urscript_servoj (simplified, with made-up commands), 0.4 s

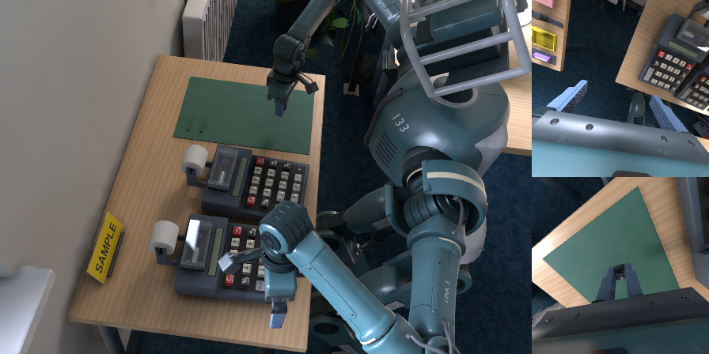R joints 106 60 -120 125 -93 73 -98, 360 -245 863, 0 -1 -100, 32 95 -1, 17. L joints 118 85 -90 116 -75 114 -138, 328 401 1066, 0 0 -100, 15 -99 0, 110. Torso joints 352. Base. Camera 353 848 1963, 2 -61 -79, -99 -11 7
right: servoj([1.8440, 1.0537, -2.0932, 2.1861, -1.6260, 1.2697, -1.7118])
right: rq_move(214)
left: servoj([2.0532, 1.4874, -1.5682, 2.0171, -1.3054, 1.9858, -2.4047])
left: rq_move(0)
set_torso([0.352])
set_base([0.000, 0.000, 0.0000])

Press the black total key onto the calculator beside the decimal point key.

right: servoj([1.8340, 0.8516, -2.0444, 2.2452, -1.6051, 1.2535, -2.2100])
right: rq_move(233)
left: servoj([2.0505, 1.4898, -1.5703, 2.0200, -1.3081, 1.9810, -2.4055])
set_torso([0.354])
